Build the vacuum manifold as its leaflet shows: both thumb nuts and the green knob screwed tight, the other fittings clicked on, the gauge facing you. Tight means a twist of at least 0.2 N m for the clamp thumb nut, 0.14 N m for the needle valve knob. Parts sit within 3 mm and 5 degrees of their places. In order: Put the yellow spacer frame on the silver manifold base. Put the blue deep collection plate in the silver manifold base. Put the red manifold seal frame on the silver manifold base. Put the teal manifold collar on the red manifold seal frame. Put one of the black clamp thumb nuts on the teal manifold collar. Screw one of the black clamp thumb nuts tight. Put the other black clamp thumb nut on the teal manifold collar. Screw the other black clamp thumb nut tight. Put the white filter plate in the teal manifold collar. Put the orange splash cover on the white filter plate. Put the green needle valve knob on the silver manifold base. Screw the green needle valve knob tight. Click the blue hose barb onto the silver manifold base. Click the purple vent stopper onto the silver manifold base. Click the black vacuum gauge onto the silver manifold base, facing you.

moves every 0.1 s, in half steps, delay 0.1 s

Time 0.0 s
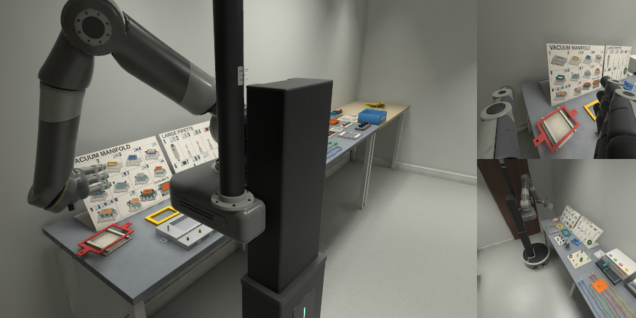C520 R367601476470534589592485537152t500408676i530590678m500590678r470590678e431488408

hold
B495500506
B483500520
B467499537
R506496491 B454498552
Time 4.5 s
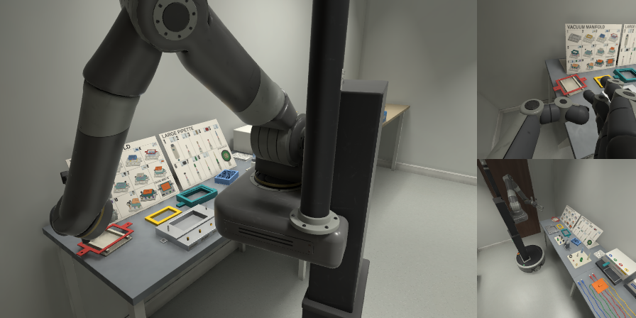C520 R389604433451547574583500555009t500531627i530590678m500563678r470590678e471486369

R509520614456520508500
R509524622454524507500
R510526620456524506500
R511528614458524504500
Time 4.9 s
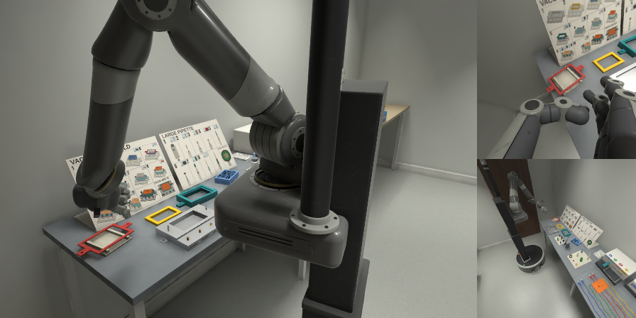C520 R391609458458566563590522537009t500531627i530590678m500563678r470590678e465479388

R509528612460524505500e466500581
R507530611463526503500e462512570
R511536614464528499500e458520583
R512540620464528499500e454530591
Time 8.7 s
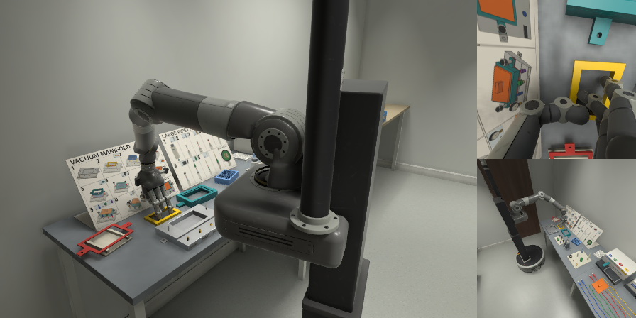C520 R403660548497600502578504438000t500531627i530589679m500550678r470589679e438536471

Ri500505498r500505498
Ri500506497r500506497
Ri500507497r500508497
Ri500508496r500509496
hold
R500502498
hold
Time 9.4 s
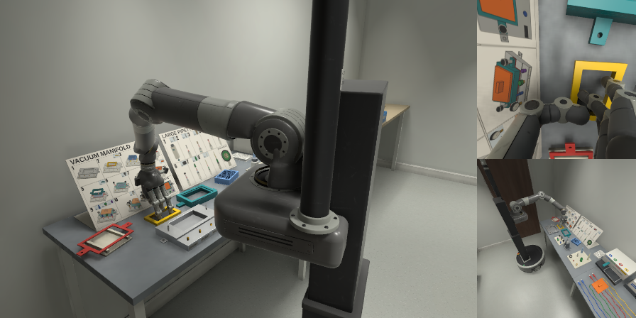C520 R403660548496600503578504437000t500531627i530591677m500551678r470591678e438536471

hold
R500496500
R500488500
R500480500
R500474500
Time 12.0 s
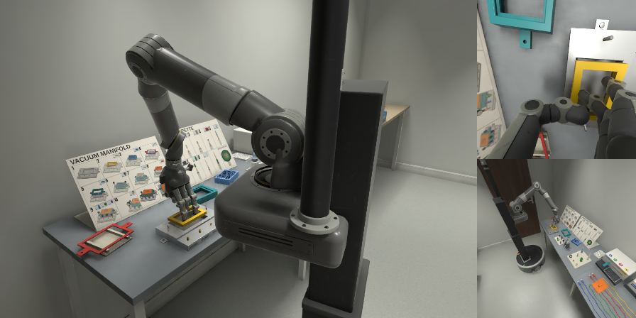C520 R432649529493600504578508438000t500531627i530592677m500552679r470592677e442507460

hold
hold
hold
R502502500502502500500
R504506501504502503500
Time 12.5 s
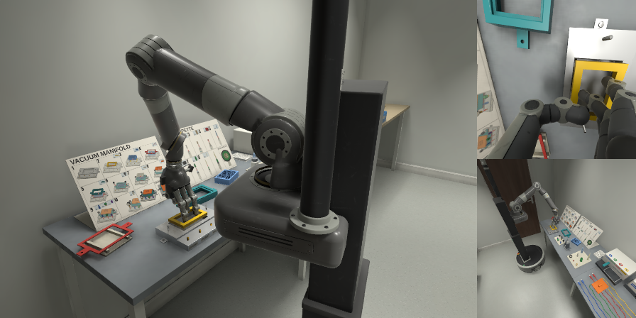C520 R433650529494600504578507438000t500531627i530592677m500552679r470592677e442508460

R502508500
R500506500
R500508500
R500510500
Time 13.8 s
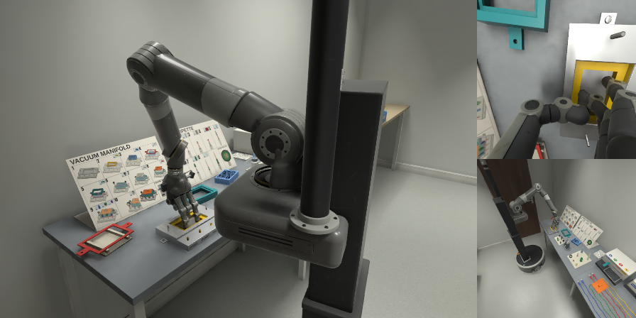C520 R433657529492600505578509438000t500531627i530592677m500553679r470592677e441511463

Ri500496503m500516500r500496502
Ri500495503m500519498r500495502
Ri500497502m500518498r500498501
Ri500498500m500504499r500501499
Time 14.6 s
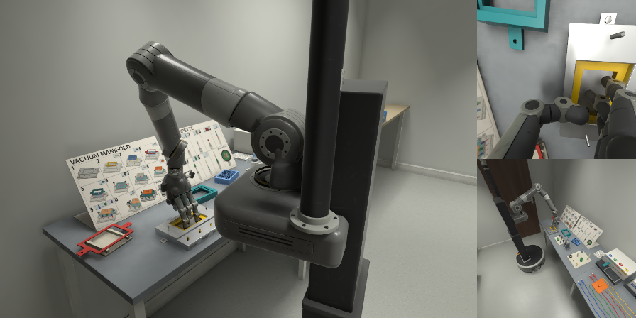C520 R433657529493600505578509438010t500531627i530592677m500564678r470590678e441512462

Ri500498501m500497500
Ri500496503m500496500
Rm500498500
Ri500499501m500501500
R500498500t500486521i500470504m500487500r500475504
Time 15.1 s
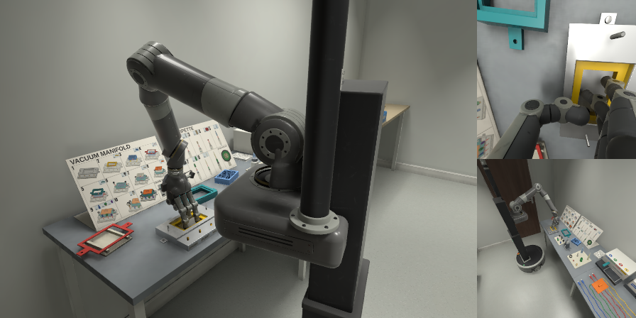C520 R433657529492600505578509438005t500531626i530591678m500560678r470590678e441511463

R500490500t500441547i500454496m500495499r500465500
R502478502t500423546i500457493m500498499
R506464513504498499500t500426529i500485495m500503500r500488497
R513452527507496497500t500455509i500506501
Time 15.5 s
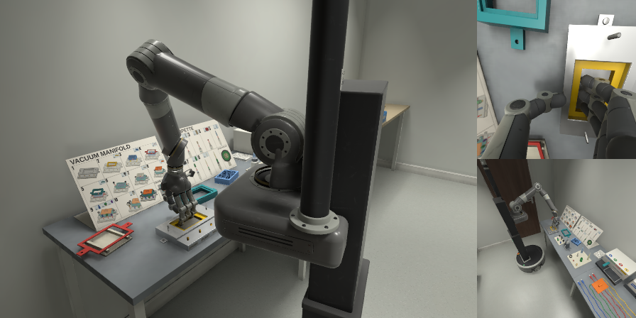C520 R433654529493600505578509437040t500490667i530548676m500554678r470558679e441510462

R523450551509492494500t500476500i500510503
R536454578514488490500i500507502
R544462598519486487500
R550468609521486484500
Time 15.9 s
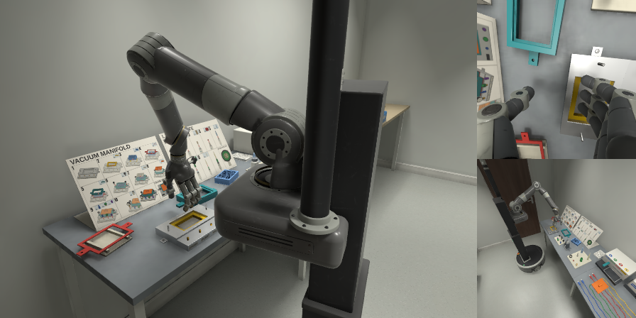C520 R438644540496599513582510443089t500444676i530554678m500556678r470556678e443506461

R552474614521484484500
R553482616521484484500
R555488618522484482500
R553490618522484480500
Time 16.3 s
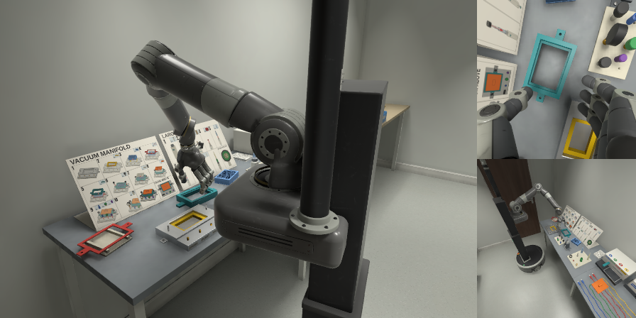C520 R450638565506596527589507455090t500442676i530555678m500556678r470556678e443512467

R553496616522484480500
R553500616522484480500
R555502618520484479500
R553506616520486479500
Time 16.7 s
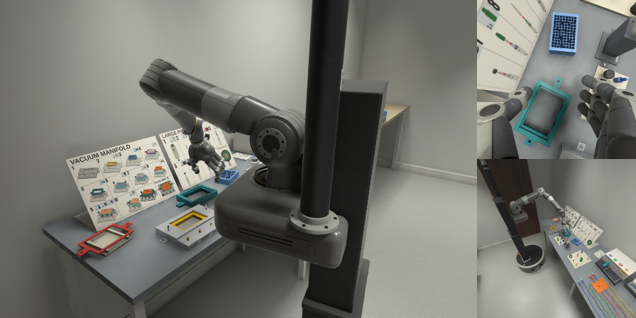C520 R462637591516589543594499466091t500442676i530555678m500556678r470556678e444524477

R552512612520486479500
R547518605520486479500
R541522593518488481500
R534524578515492485500
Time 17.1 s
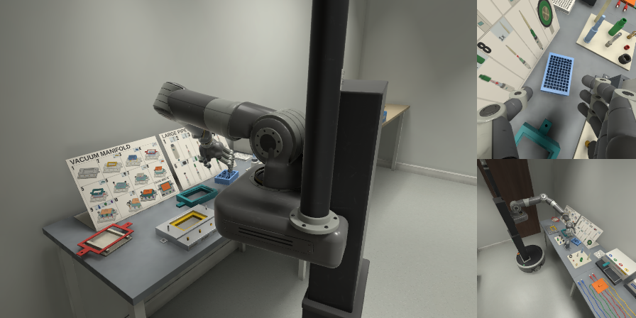C520 R474638616524579556596487476091t500442676i530555678m500556678r470556678e449541488

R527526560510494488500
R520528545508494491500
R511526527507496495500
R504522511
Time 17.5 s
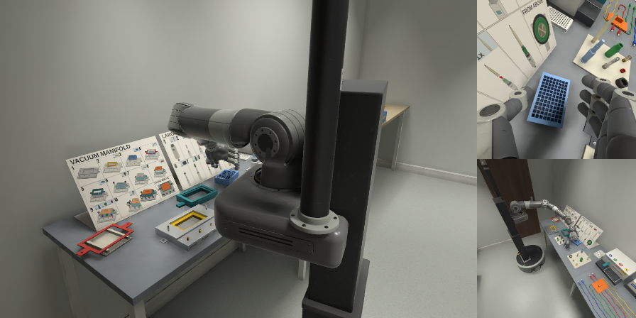C520 R481643630529572562596479480091t500442676i530555678m500556678r470556678e456556495

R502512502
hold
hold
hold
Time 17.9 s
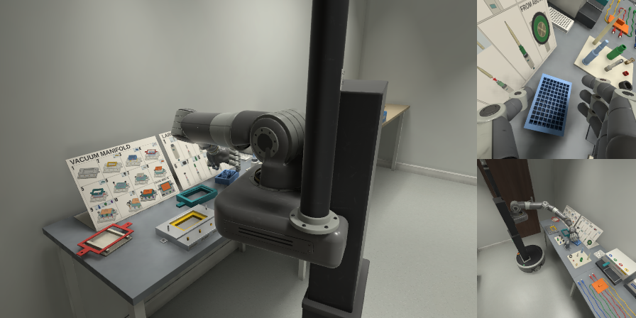C520 R482646631529571564596479480091t500442676i530555678m500556678r470556678e458560496

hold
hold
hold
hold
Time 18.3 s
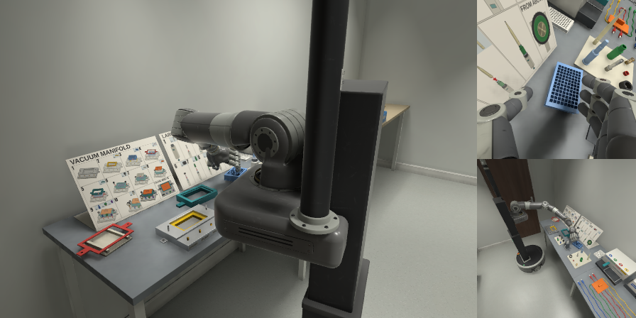C520 R481646631529571564596479480091t500442676i530555678m500556678r470556678e457560496

hold
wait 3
R509496508500498500500i500501500
R521492516500494500500
R539488530500490500500
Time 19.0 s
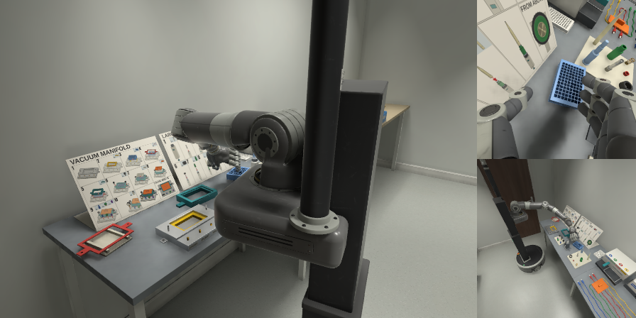C520 R482646632529571564596479481091t500442676i530555678m500556678r470556678e458559496

R551488540500488500500
R553494541502488500500e556472545
R546500535502488500500e554478539
R530506524
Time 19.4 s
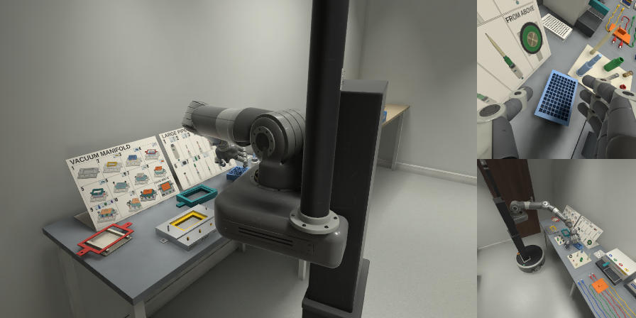C520 R492644640524571567597478488090t500442676i530556678m500556678r470556678e467555504

R514512511500496500500
R503510505
hold
hold
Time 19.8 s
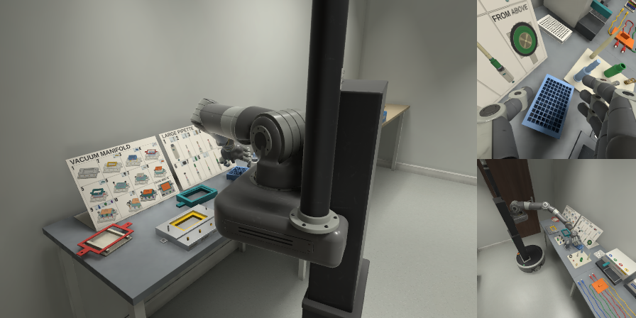C520 R496646643521571568597478492090t500442676i530556678m500556678r470556678e473555507

hold
hold
R500506498500500502500
R500514498
R502524498
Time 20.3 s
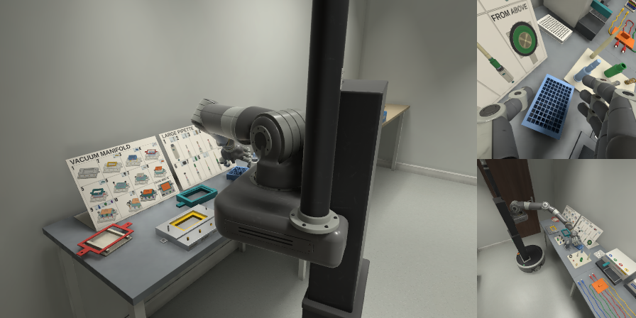C520 R496647643521571568597479492090t500442676i530556678m500556678r470556678e473555508

R500530500
R500530500
R500524500
R500516498
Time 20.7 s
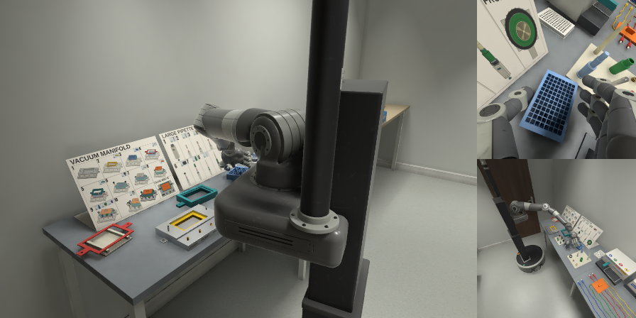C520 R496653643521571567597479492090t500442676i530556678m500556678r470556678e475560508

R500508500
R498504500
hold
hold
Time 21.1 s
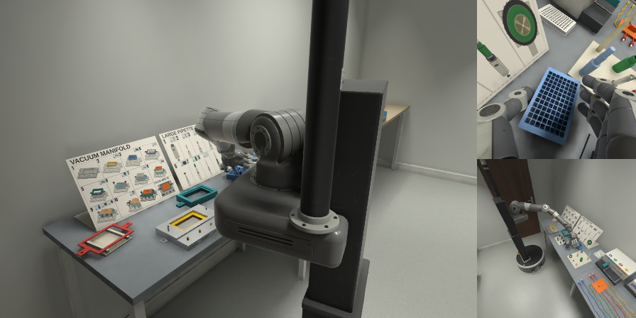C520 R496655643521571568597479492090t500442676i530556678m500556678r470556678e475562508

hold
Rt500508500i500492500m500492500r500491500
Rt500512500i500488500m500488500r500488500
Rt500501500i500499500m500499500r500499500
Rt500505500i500499500m500499500r500498500
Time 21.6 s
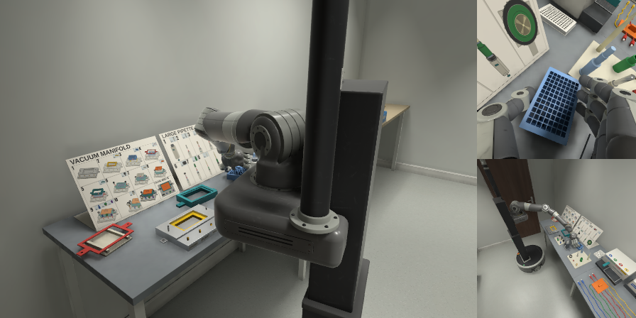C520 R496655643521571568597479492077t500448676i530548678m500548678r470550678e475562508

Rt500510499i500497500m500498500r500494500
Rt500515498i500493499m500494499r500492499
Rr500491499
Rt500514498i500493499m500493499r500485499
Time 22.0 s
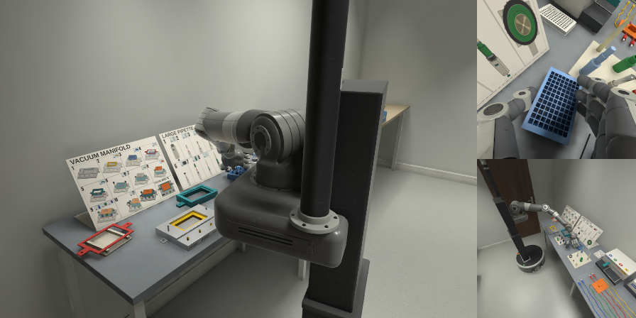C520 R496655643521571568597479492070t500452676i530545678m500546678r470553678e475562508

Ri500494500m500493500r500482499
Rt500513499i500495500r500481499
Ri500496500m500496500r500480498
R500494500t500512499i500499500m500498500r500484499
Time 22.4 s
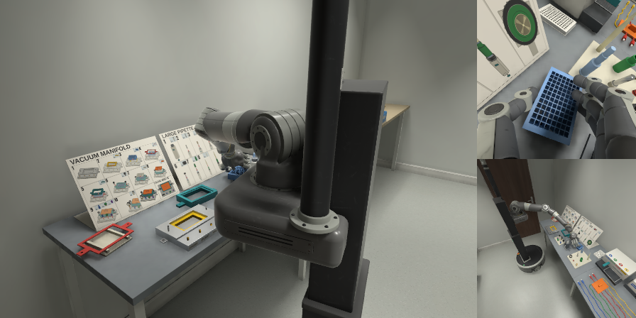C520 R496655643521571568597479492063t500454676i530538677m500539678r470553678e475562508

R500484500t500510499i500501500m500499500r500486499
R499466496t500508499i500503500m500502500r500487499
R496448487t500506499m500503500r500488499
R486436469500502500500t500505499i500503500m500504500
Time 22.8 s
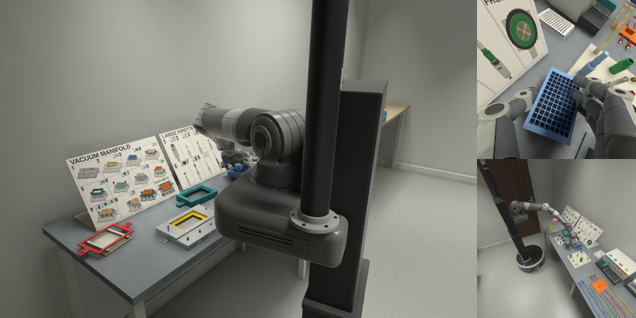C520 R496650643521571568597479492062t500454676i530539677m500539678r470553678e474559508

R476434443500504500500m500502500
R465438416500506500500t500509499i500499500m500499500r500483499
R460446399498508500500t500513498i500497500m500496499r500482498
R456458388498508500500t500515498i500496500m500496500r500481498
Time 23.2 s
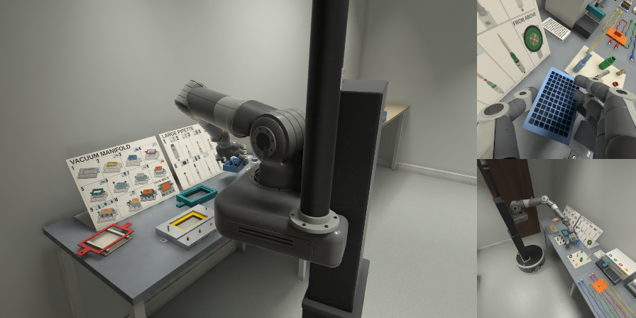C520 R490637628522570568597480490065t500453676i530540677m500541677r470552678e462540500

R455466383498508498500
R454474381498510498500t500512499i500499500r500485499
R454480381498510498500t500510499i500501500m500501500r500486499
R454484381498510498500t500508499i500503500m500502500r500487499
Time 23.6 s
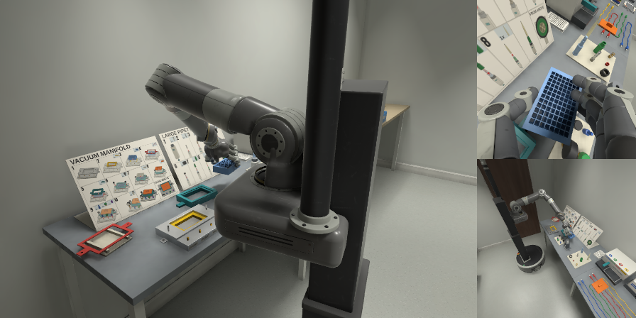C520 R480630603526571566597479484061t500453676i530537677m500538677r470553678e446526480

R454488381498510500500t500506499m500503500r500488499
R452494381500508500500t500505499i500503500
R454498381500508498500t500507499i500501500r500485499
R454502379498510498500t500510499i500499500m500499500r500483498
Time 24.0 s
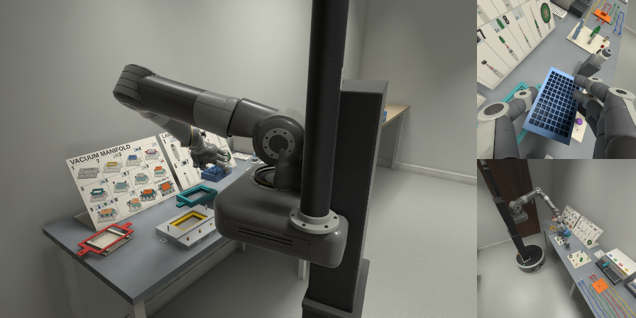C520 R469628577529571564596480479065t500452676i530540677m500540677r470553678e433525455

R452504381498510498500t500514498i500497500m500497500r500482498e469540362
R452508381500508498500t500515498i500496500r500482498e483542366
R452514381500508498500t500514498i500498500e493546366
R453520385498510500500t500511499r500485499e502552374
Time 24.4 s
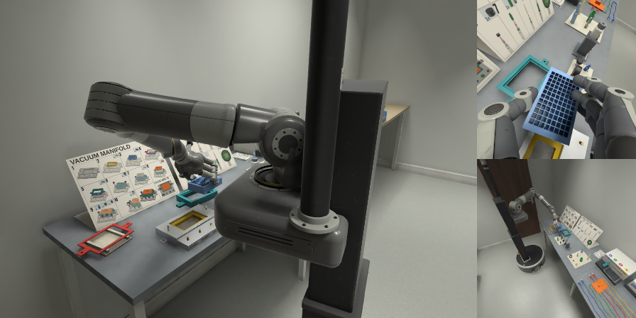C520 R458629550533571562594479474062t500453676i530538677m500538677r470552678e426532425

R456526392498508500500t500509499i500502500m500501500r500487499e510554384
R461532405500506498500t500507499i500503500m500502500r500488499e515544401
R466536420500506498500t500506499m500503500e516542428
R473540438498506500500
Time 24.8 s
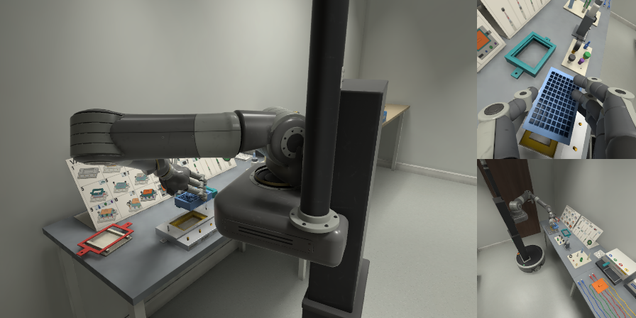C520 R449635528537571560593479469063t500453676i530539677m500539677r470553678e428541400

R482540458498504500500t500508499m500501500r500484498
R488534475t500512499i500498500m500498500r500483498
R496526489t500514499i500497500m500497500r500482499
R499516496
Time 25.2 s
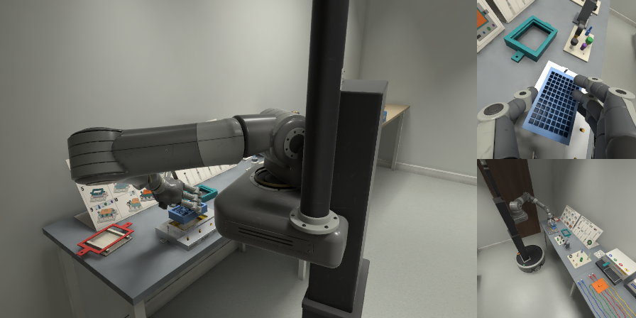C520 R446643519538571559592478467064t500453676i530539677m500540677r470552678e430549391

Rt500512499i500499500r500485499
Rt500508499i500501500m500501500r500486499
Rt500507499i500503500m500502500r500487499
Rt500504499m500503500r500488499
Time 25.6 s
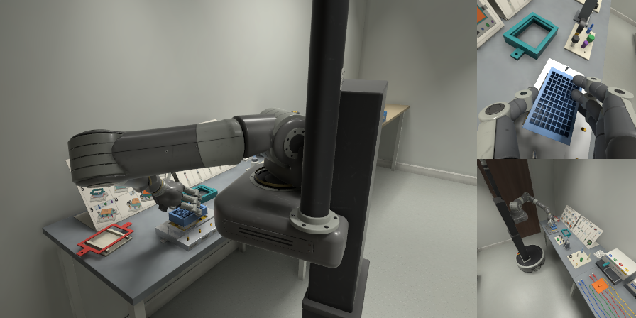C520 R446645519538571559592478467062t500454676i530538677m500539677r470553678e430550391

Ri500503500
Rt500506500i500501501r500485499
R498504502t500511499i500498500m500498500r500483499
R498512502500502498500t500515498i500496500m500496500r500482498
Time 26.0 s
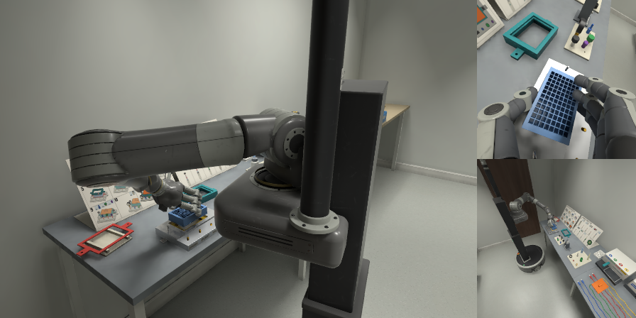C520 R446645519538571559592478467066t500452676i530541678m500541677r470552678e430550391

R500518500
R500522500t500514498r500485499
R500520500t500511499i500501500m500501500r500486499
R500514500t500508499i500502500r500487499
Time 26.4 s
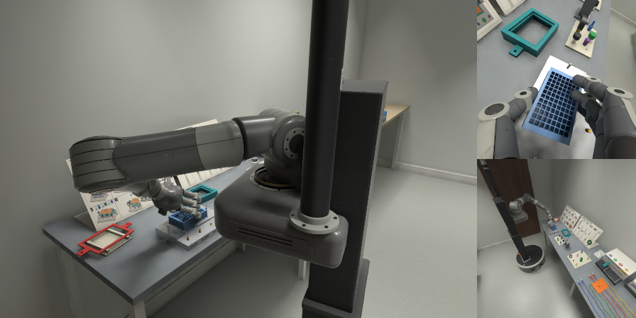C520 R445649519540571558591477466061t500453676i530537677m500538677r470553678e430553392

R500508500t500506499i500503500m500503500r500488499
Rt500505499i500503500m500503500
hold
Rt500508499i500500501m500501500r500484498
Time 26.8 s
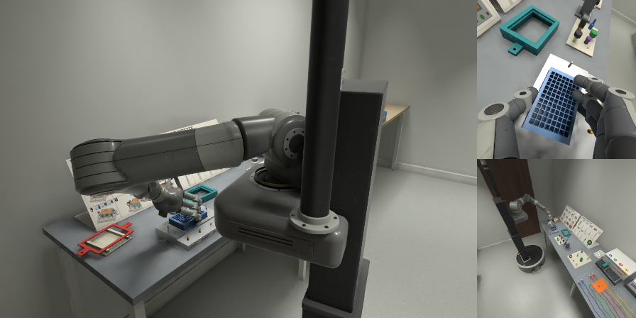C520 R445650519539571559591477466065t500452676i530541677m500541677r470553678e430555392

Rt500512499i500497500m500497500r500482498
Rt500506500i500498500m500499500r500491500
R500502500t500499500i500501499m500501500r500501500
Rt500498500i500503500m500503500r500502500
Rt500496500i500505500m500504500r500502500
Rt500495500i500505500m500505500r500503500
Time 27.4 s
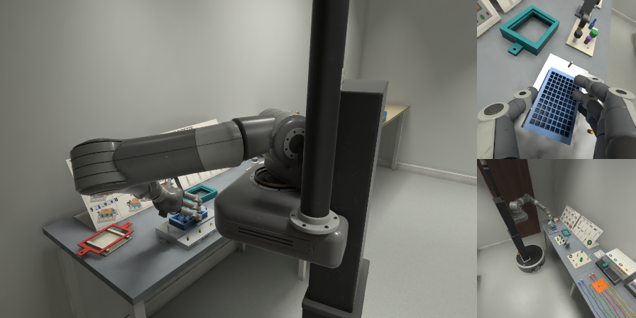C520 R445650519539571559591478466066t500452676i530541677m500541677r470555678e430555392

Rt500490500i500512500m500512500r500507500
Rt500489500r500507500
Rt500489500i500508501m500508501r500502500
Rt500496500r500497500
